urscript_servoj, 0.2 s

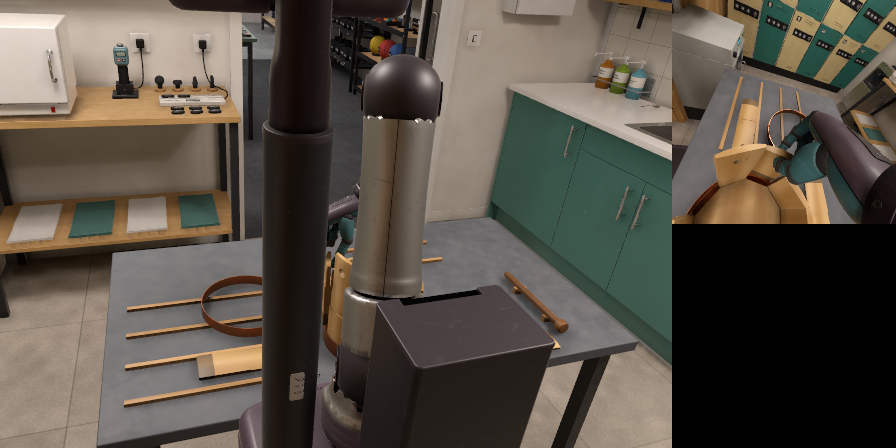R joints 19 19 -8 105 40 78 -108, 410 -43 178, -21 11 -97, 36 93 2, 1, tips 15 36 124, 16 59 126, 7 44 66, -10 41 59, -21 41 53. Torso joints 669. Base. Camera -422 251 729, 83 -30 -47, -31 -95 7
servoj([0.3336, 0.3278, -0.1391, 1.8271, 0.7034, 1.3681, -1.8778])
rq_move(253)
set_thumb([0.015, 0.036, 0.124])
set_index([0.016, 0.059, 0.126])
set_middle([0.007, 0.044, 0.066])
set_ring([-0.010, 0.041, 0.059])
set_little([-0.021, 0.041, 0.053])
set_torso([0.669])
set_base([0.000, 0.000, 0.0000])

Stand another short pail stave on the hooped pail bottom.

servoj([0.3369, 0.3273, -0.1407, 1.8265, 0.7012, 1.3728, -1.8798])
rq_move(255)
set_thumb([0.016, 0.042, 0.122])
set_index([0.017, 0.054, 0.123])
